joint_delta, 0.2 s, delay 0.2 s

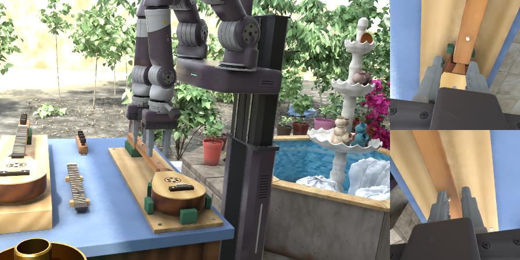R joints -38 40 42 95 1 3 -46, 308 7 98, 0 0 -100, 99 -11 0, 21. L joints 9 39 34 116 1 -9 -102, 316 232 120, 1 0 -100, -100 2 -1, 37. Torso joints 876. Base. Camera 663 1275 445, -39 -89 -22, -92 39 8

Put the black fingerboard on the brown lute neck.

R600500490495502515564500 L389566416402454615656508 B500500500
